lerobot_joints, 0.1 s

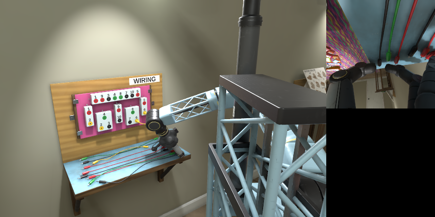R joints -81 70 71 97 -96 94 63, -216 680 758, 46 35 -82, -42 90 15, 21, tips 0 -23 158, 30 125 157, 0 21 160, -30 125 157. Torso joints 337. Base. Camera -316 -412 1342, 2 96 -29, 100 -2 -1
{"j1.pos": -81.3, "j2.pos": 70.1, "j3.pos": 70.6, "j4.pos": 96.8, "j5.pos": -96.0, "j6.pos": 94.4, "j7.pos": 62.5, "grip.pos": 14, "thumb_x.pos": 0.0, "thumb_y.pos": -23.0, "thumb_z.pos": 158.0, "index_x.pos": 30.3, "index_y.pos": 124.7, "index_z.pos": 157.0, "middle_x.pos": 0.0, "middle_y.pos": 21.1, "middle_z.pos": 160.4, "ring_x.pos": -30.3, "ring_y.pos": 124.8, "ring_z.pos": 157.0, "t1.pos": 337.4, "forward.pos": 0.0, "left.pos": 0.0, "turn_left.pos": 0.0}

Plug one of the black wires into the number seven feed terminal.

{"j1.pos": -81.4, "j2.pos": 70.5, "j3.pos": 70.2, "j4.pos": 96.9, "j5.pos": -96.6, "j6.pos": 93.9, "j7.pos": 63.0, "grip.pos": 13, "thumb_x.pos": 0.0, "thumb_y.pos": -23.4, "thumb_z.pos": 158.2, "index_x.pos": 30.3, "index_y.pos": 124.7, "index_z.pos": 157.1, "middle_x.pos": 0.0, "middle_y.pos": 21.4, "middle_z.pos": 160.5, "ring_x.pos": -30.3, "ring_y.pos": 124.9, "ring_z.pos": 157.0, "t1.pos": 337.3, "forward.pos": -0.1, "left.pos": 0.0, "turn_left.pos": 0.0}
